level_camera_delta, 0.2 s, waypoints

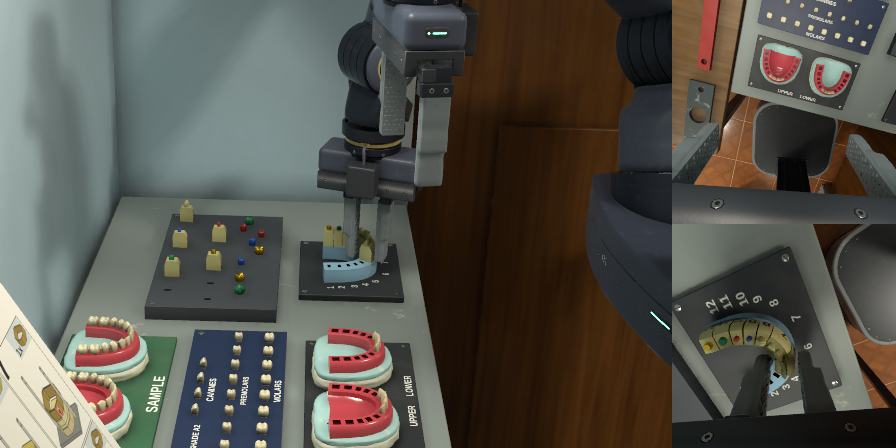R 56 540 1170, 0 100 -1, 95 0 -30, 24. L 72 306 867, 0 100 0, -19 0 98, 110. Base. Camera 580, 2 40 92, 100 -4 0

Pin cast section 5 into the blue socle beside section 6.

R500490501500500500500 B500500500
